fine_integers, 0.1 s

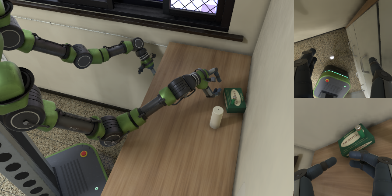R 856 -255 954, 78 -24 -58, -57 -64 -51, 27, tips 0 -23 130, 12 21 130, -12 21 130. L 715 224 658, 5 -2 -100, 39 -92 4, 126, tips 0 75 145, 12 -74 147, -12 -74 147. Camera 241 -862 1869, 24 59 -77, 90 -44 -5
85606,-25468,95363,-23343,12373,-13426,2660,0,-2266,12959,1152,2094,13034,-1151,2115,13028,71511,22378,65825,30436,6282,767,12610,0,7519,14542,1152,-7410,14652,-1151,-7410,14652

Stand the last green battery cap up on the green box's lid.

83162,-23372,93623,-24554,13245,-10224,2625,0,-2225,12947,1151,2104,13026,-1152,2125,13020,71524,22385,65811,30435,6283,769,12610,0,7519,14542,1151,-7410,14652,-1152,-7410,14652
